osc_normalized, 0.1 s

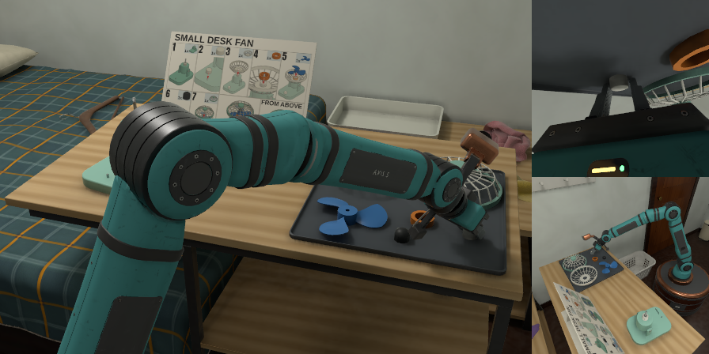R 898 -384 803, 61 -28 -74, 42 91 0, 33. Base. Camera -206 -525 1506, 76 43 -49, 48 -88 -2

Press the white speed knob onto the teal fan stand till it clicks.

[0.003, 0.001, 0.001, 0.000, 0.000, 0.000, 1.00, 0.000, 0.000, 0.000]
